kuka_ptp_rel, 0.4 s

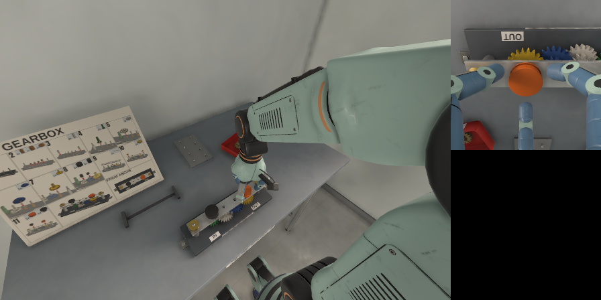R joints 17 -14 133 4 51 -79, 258 -80 96, 0 0 -100, 52 86 0, 55, tips 0 -35 146, 31 17 146, -31 18 147. Torso joints 165. Base. Camera 46 161 569, 58 -43 -69, -60 -80 0

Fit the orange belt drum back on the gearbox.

PTP_REL {A1 0.07, A2 -0.42, A3 -0.36, A4 -0.02, A5 0.77, A6 -0.01}
GRIP(13.5)
SET_thumb({thumb_x 0.0, thumb_y 18.0, thumb_z -4.3})
SET_index({index_x -17.3, index_y -10.0, index_z -6.1})
SET_middle({middle_x 17.7, middle_y -10.7, middle_z -6.1})
